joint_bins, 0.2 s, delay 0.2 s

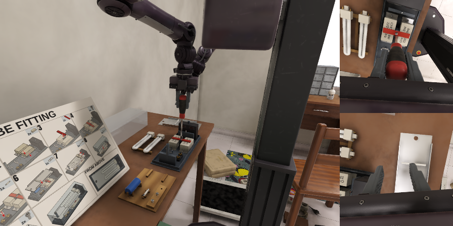R joints 66 85 -121 126 -13 -33 -93, 335 -285 153, 41 11 -91, 26 -97 0, 46. L joints 82 -11 -111 103 -73 -12 -57, 242 -96 203, 0 1 -100, -99 -16 0, 29. Torso joints 919. Base. Camera -16 635 454, 37 -86 -35, -91 -40 2

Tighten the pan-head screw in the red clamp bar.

129 129 128 129 127 128 129 106 137 125 123 130 136 134 54 46 127 128 128 128
